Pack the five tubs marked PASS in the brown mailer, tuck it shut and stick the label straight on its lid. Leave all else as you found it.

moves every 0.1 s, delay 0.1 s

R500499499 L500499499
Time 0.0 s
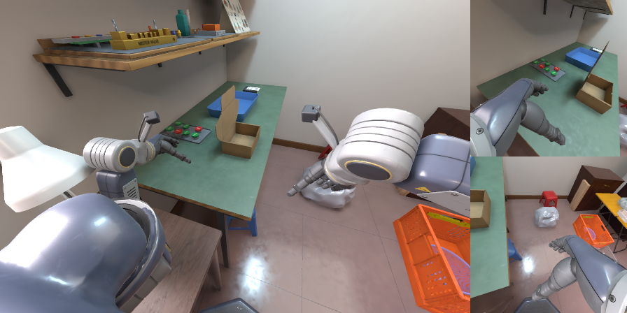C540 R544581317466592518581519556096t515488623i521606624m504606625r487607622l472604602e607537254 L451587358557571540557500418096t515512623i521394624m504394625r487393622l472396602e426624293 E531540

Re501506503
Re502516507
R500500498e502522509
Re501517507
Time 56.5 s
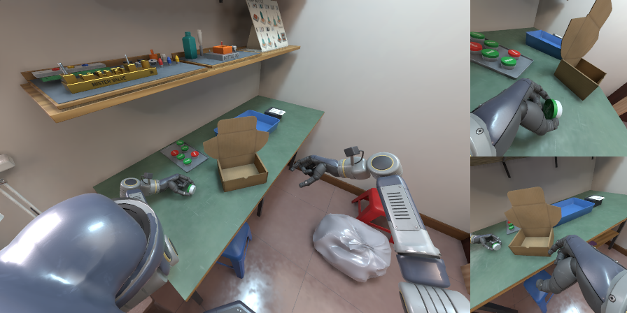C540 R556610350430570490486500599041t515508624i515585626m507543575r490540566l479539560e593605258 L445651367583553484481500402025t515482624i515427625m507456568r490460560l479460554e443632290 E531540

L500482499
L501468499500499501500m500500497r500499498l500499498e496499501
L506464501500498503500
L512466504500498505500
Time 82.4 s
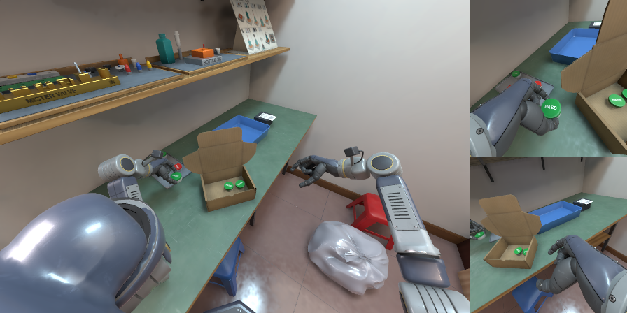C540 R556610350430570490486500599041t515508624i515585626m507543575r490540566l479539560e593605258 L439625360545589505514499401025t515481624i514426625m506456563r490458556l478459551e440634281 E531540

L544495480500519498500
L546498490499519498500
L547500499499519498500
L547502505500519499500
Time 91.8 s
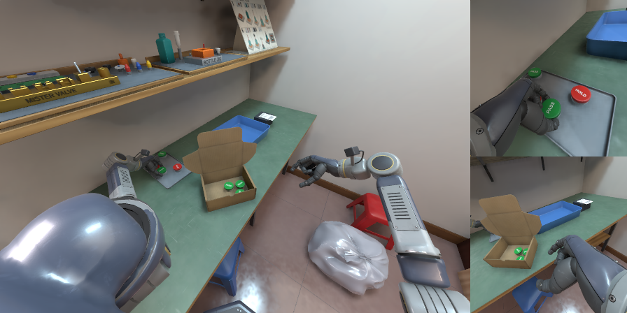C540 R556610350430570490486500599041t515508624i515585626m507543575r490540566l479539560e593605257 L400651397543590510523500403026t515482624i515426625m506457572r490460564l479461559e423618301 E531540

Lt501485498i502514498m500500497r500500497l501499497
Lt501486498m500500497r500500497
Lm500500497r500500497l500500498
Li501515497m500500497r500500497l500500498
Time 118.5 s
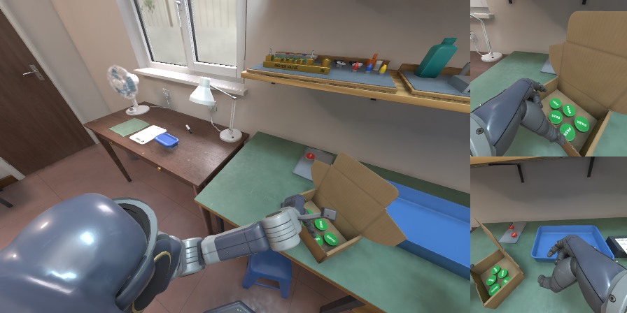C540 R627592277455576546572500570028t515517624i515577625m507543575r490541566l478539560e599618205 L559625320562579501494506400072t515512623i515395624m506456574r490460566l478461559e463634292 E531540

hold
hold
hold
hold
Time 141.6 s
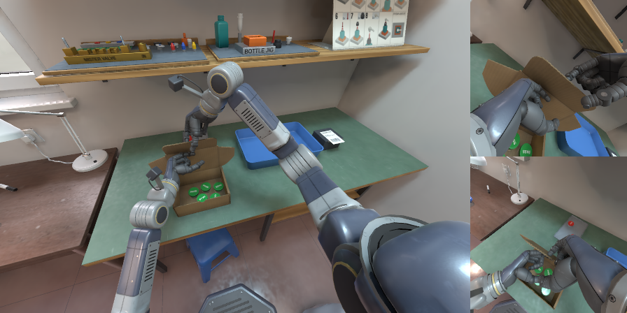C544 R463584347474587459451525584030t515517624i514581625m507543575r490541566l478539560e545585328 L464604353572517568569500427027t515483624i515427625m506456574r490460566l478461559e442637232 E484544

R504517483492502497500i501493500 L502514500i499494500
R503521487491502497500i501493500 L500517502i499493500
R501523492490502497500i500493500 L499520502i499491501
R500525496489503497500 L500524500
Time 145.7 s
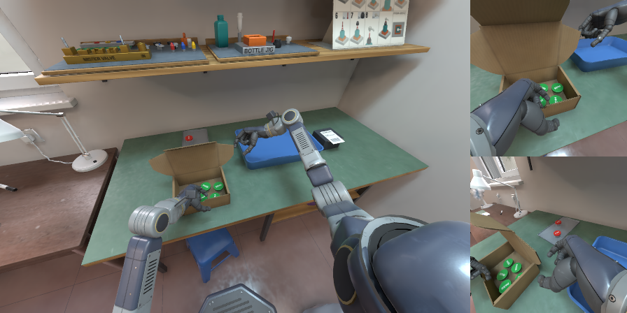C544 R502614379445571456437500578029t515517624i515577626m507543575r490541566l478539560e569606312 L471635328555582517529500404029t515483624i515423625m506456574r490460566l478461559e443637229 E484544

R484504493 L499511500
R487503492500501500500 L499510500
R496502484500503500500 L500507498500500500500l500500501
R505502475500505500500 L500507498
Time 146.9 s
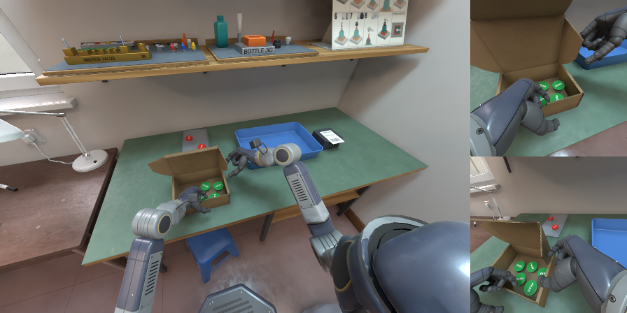C544 R489618353431570482474500597029t515517624i514578625m507543575r490541566l478539560e565629284 L471638329553583517528502404029t515483624i515423625m506456574r490460566l479461559e443637228 E484544

R468499491500513499500
R471499495500511500500i502497500
R494500492500501500500 Ll499500501
R516501489500492499500
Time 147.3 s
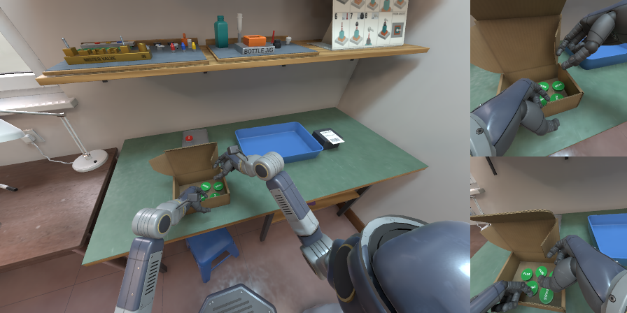C544 R481617349430571491487500599027t515517624i516574625m507543575r490541566l478539560e561631282 L471638329553583517528502404029t515483624i515423625m506456574r490459566l479461560e443637228 E484544

R517501487501492498500
R507501486501495497500i500501501e504501495 L498503498r501500500l499500501
R497503486501497495500i499502501 L485490494
R492504486501497495500 L469476491l499500501
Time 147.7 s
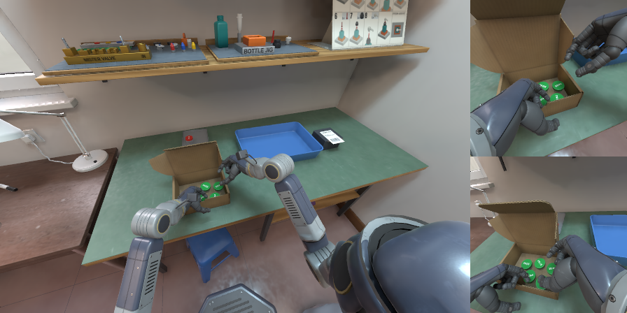C544 R485618344434574486479500598028t515517624i516575626m507543575r490541566l478539560e562632278 L468636328554583516528500404029t515483624i515423625m506456574r490459566l478461561e442637229 E484544

R488506484501497496500i499502500 L460471494501503497500l500500499
R487508483501497496500 L457475498501506496500l501500499
R486509484501497496500 L454481502500507495500
R485509484501497497500 L451485506500508495500
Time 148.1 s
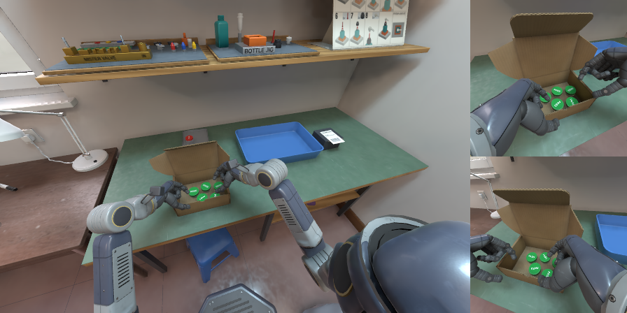C544 R480622337440578484474500597029t515517624i515577626m507543575r490541566l478539560e560633277 L450625327559579513521500402029t515483624i515423625m506456574r490459566l478461560e438636238 E484544

R484509485500498497500 L451486508501509495500
R483510486500499497500 L452486510501510495500
R481511487501499498500 L455487515501509496500
R480512487 L458488522500508496500
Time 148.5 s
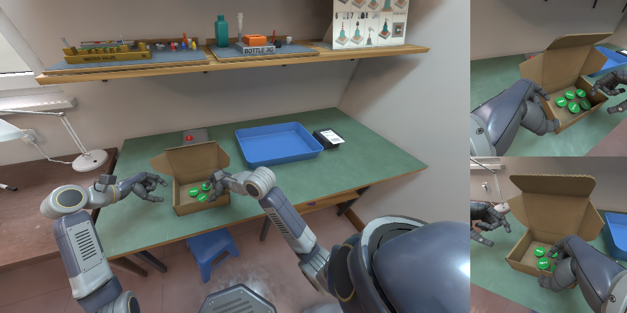C544 R472627331443581484472500596029t515517624i515577626m507543575r490541566l478539560e558634274 L428619332566575505507500400029t515483624i515423625m506456574r490459566l479461560e426630252 E484544

R480512488500500499500 L462489529500508497500
R481511489500500498500 L464489533500508498500
R489506493 L466490534500508498500
L471492531500507498500
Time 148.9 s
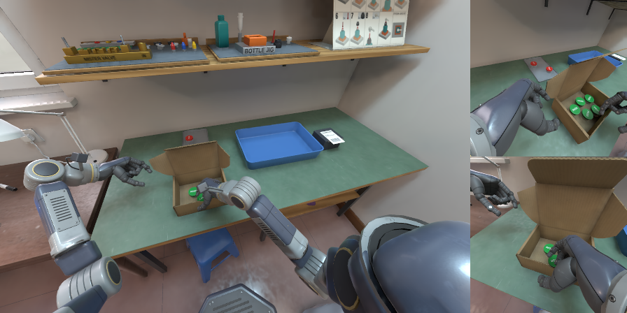C544 R465631326445582484472500596029t515517624i515577626m507543575r490541566l478539560e556634274 L412614345570571495493500400029t515483624i515423625m506456574r490459566l479461560e412615267 E484544

R501500499 L482495519
L494498507500501500500
L500500501
hold
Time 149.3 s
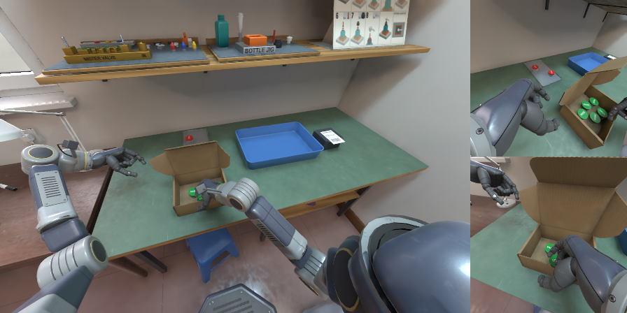C544 R465631326445582484472500596029t515517624i515577626m507543575r490541566l478539560e556634274 L407613351571570492489500401029t515483624i515423625m506456574r490459566l479461560e408608272 E484544

hold
hold
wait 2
R502500500
hold
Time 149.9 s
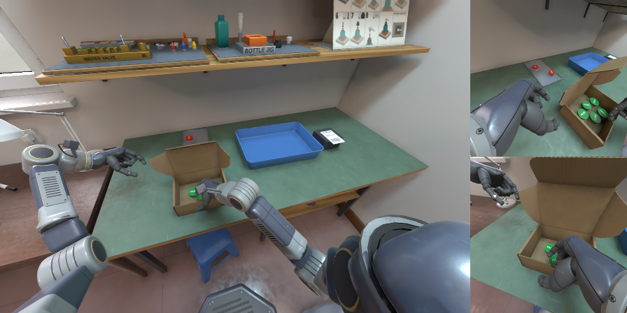C544 R465631326445582484472500596029t515517624i515577626m507543575r490541566l478539560e556634274 L407613351571570492490500401029t515483624i515423625m506456574r490459566l479461560e408608272 E484544

hold
hold
R501504499 L508501502
R502509499 L515503504
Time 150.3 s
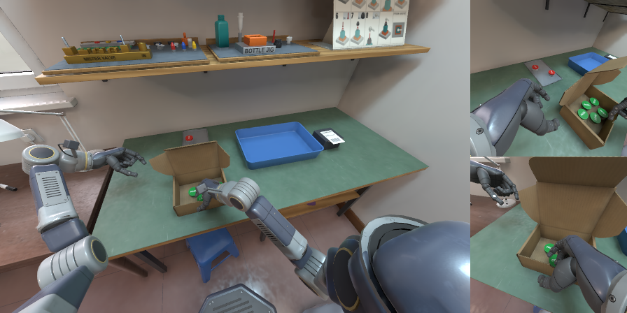C544 R465632326445582484472500596029t515517624i515577626m507543575r490541566l478539560e556634273 L408613351571570493490500401029t515483624i515423625m506456574r490459566l479461560e409609272 E484544

R502511499e501502489 L518504504
R502511499e501501490 L518504503
R501511499 L517504503500499500500
R501510499 L516503502
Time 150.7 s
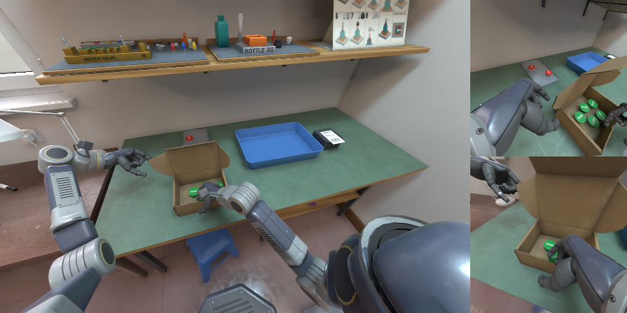C544 R465637327445582484472500596029t515517624i515577626m507543575r490541566l478539559e555636267 L415616353571570493490500400029t515483624i515423625m506456574r490459566l479461560e413612272 E484544

R501507499 L512502489500498500500
L509501476501495500500
L511501471501491500500e513527472
L516501472500488500500
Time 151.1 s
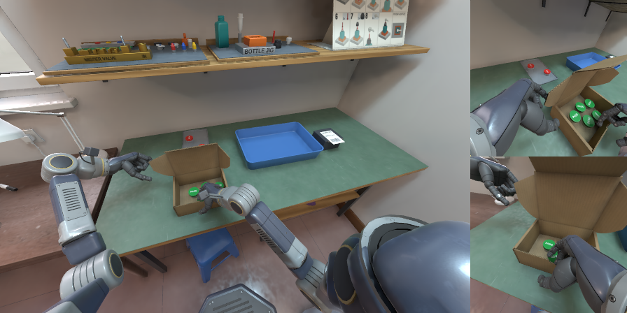C544 R466638327446583485472499596029t515517624i515577626m507543575r490540566l479539559e555636267 L420617346571571500499501400030t515483624i514421625m506456574r490459566l479461560e418621264 E484544

Rl499500501 L522502477499487500500i501502500
Rl499500502 L527502482499487500500i501503500
L531501487500487500500
L533501492500487500500i501504500
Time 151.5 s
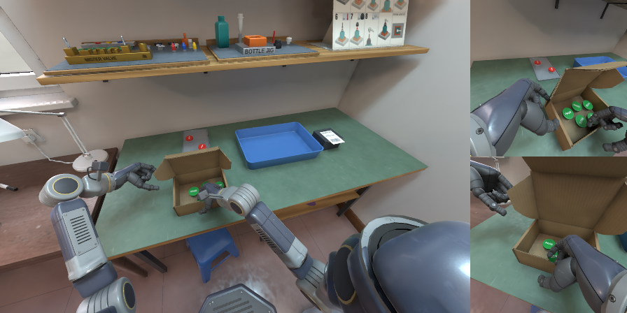C544 R466638327446583485472499596029t515517624i515577626m507543575r490540566l479539559e555636267 L430617338569571515521500402030t515483624i514421625m506456574r490459566l479461560e428631252 E484544

L533500498500487500500
L533500504500487499500
L532500510500488499500i502505500
L525499512500490500500
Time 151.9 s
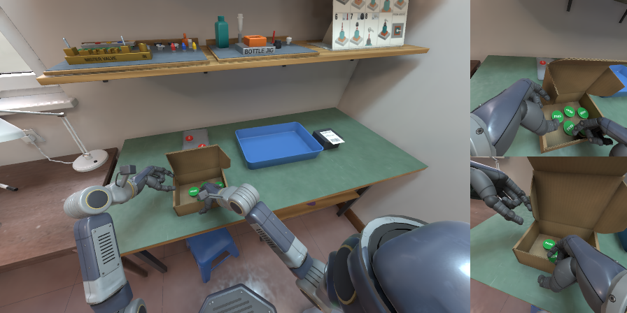C544 R466638327446583485472499596029t515517624i515577626m507543575r490541566l479539560e555636268 L443618340565570529540500408028t515483624i515424625m506456574r490459566l479461560e436634245 E484544

Rr499499500 L502499503500500500500
L478500492500511500500
Rl499500501 L463500492500516500500i500499500
L460499498500517500500t500496500i499501500
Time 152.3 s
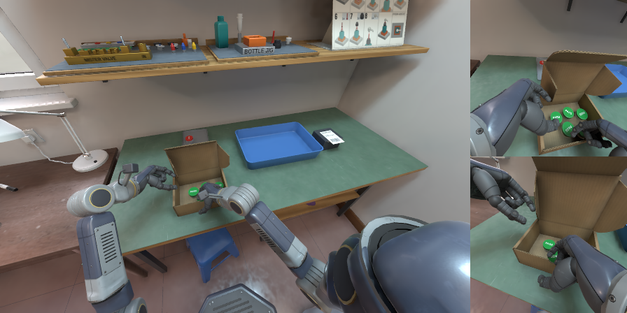C544 R465638327446583485472499596029t515517624i515577626m507543575r489540566l479539560e555636268 L437618339568571521531500405027t515483624i516427625m506456574r490459566l479461560e432633248 E484544

Rl499500501 L462497504501515499500i499503500
R502502499l499500501 L467495506503512498500t500491499i500508499m500500498r500500497l500500498
R513487502r501500500 L477494506505507496500t501487497i501513497m500500497l501500497
R526471508499499503500t500504500i500496499 L486493505507504494500t500501500i500497500m500500501r499500500l501500500
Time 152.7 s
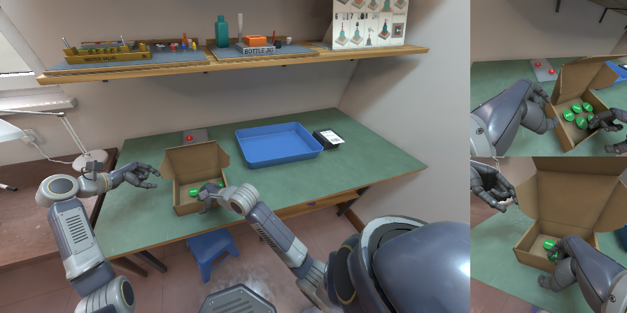C544 R468636327446583484472500596029t515517624i515577626m507543575r489540566l478539560e556635268 L423616340573567512513503401015t515475623i516434624m506456572r491459564l479461558e424627256 E484544

R536467513500497506500t501507499i501491498m500500499r501501499l501500499 L491492504507503493500i499493501m500500502l500500501
R542474518500496508500t501518497i502481496m500500497r500500497l501501497 L492491504507503493500
R544480522500495510500t500503500i500497500m499500500r500501500l501500499 L493492505507502493500r500500501l500500501
R544483524500494511500t499496501i499505501r500500501e517496507 L492493506506502494500
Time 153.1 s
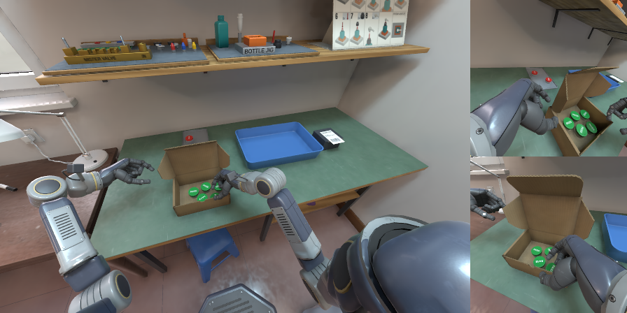C544 R485624336438576481467496594009t516529623i516563623m506543573r490540564l479539558e559635269 L419612343581557515509513401023t515480624i515427625m506456574r490460566l479461559e421626258 E484544

R544484524500493511500m500500502e521493512 L494493507504502496500
R541484525500494511500i499505501 L496493507503501497500
R531483529500494511500 L498493508502500498500
R519483535500494510500 L499493508501500499500
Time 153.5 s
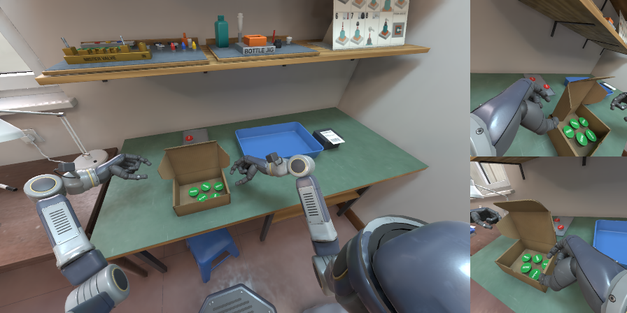C544 R500617346429566476460491591023t515520624i515573625m506543574r490540566l479539559e566632273 L417609346584552516508517402024t515480624i515427625m506456574r490460566l479461560e420624260 E484544

R507484542500495509500 L499493509
R497484546501496508500 L499493509
R492484546501496508500 L500496505
R492486542500497507500
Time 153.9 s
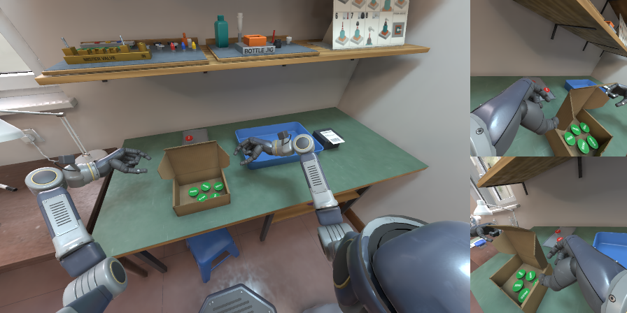C544 R502609367423555469454484587023t515520624i515573625m506543574r490540566l479539559e572621294 L416606350584552516508518402024t515480624i515427625m506456574r490460566l479461560e418621264 E484544

R495491526500498505500
R498496509 L500499498
R499499500
hold
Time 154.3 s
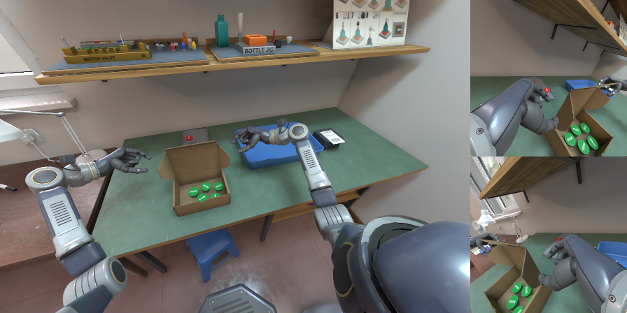C544 R500606375421552467453482586023t515520624i515573625m506543574r490540566l479539559e571617300 L416606350584552516508518402024t515480624i515427625m506456574r490460566l479461560e418621263 E484544

hold
hold
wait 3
L499499499
hold
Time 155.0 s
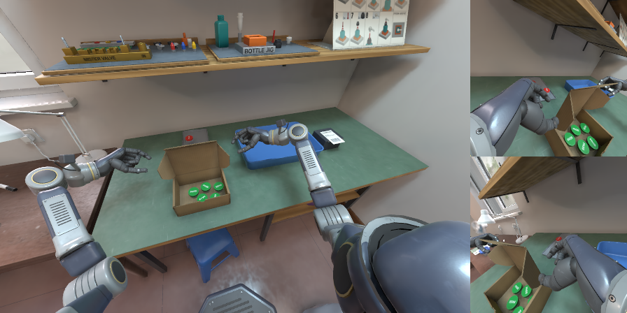C544 R500606375421552468453482586023t515520624i515573625m506543574r490540566l479539559e571617300 L416606350584552516508518402024t515480624i515427625m506456574r490460566l479461560e418621264 E484544

hold
hold
L515490483497496504500t500508500i500491500
L529481467495492508500t500509500
L535479461494490510500i500492500
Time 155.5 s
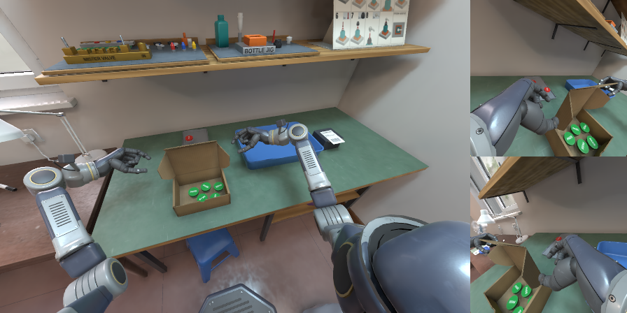C544 R500606375421552468453482586023t515520624i515573625m506543574r490540566l479539559e571617300 L420604345581556518511515402029t515483624i515423625m506456574r490460566l479461560e422625259 E484544

R500499498 L536481464493490510500
L536487473493490509500
L536495483493491509500
L537504495494492508500
